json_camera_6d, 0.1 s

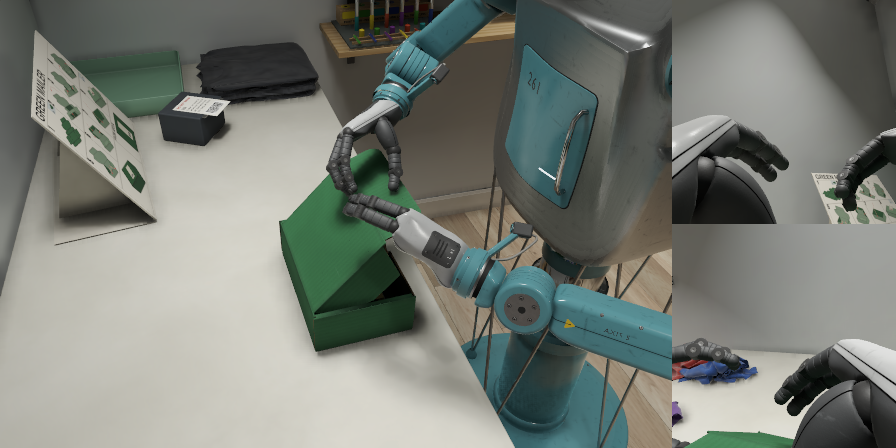R 54 -60 877, 13 97 -20, -95 7 -30, 51, tips 15 14 124, 21 80 126, 4 80 125. L 58 -6 814, -56 -20 81, 69 43 58, 79, tips 15 0 124, 21 -93 125, 4 -93 126. Base. Camera 722, -1 -78 -62
{"right": {"position": [0.054, -0.060, 0.877], "rotation": [0.275, -0.229, -0.934, -0.952, 0.068, -0.297], "gripper": 0.051, "thumb": [0.015, 0.014, 0.124], "index": [0.021, 0.080, 0.126], "middle": [0.004, 0.080, 0.125]}, "left": {"position": [0.058, -0.006, 0.814], "rotation": [0.465, -0.879, 0.102, 0.687, 0.431, 0.584], "gripper": 0.079, "thumb": [0.015, 0.000, 0.124], "index": [0.021, -0.093, 0.125], "middle": [0.004, -0.093, 0.126]}, "base": [0.000, 0.000, 0.000]}

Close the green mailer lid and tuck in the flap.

{"right": {"position": [0.054, -0.060, 0.877], "rotation": [0.276, -0.229, -0.934, -0.952, 0.067, -0.298], "gripper": 0.052, "thumb": [0.016, 0.013, 0.124], "index": [0.021, 0.080, 0.126], "middle": [0.003, 0.080, 0.125]}, "left": {"position": [0.064, 0.000, 0.821], "rotation": [0.465, -0.880, 0.101, 0.687, 0.430, 0.585], "gripper": 0.078, "thumb": [0.015, -0.001, 0.124], "index": [0.021, -0.094, 0.125], "middle": [0.004, -0.093, 0.126]}, "base": [0.000, 0.000, 0.000]}
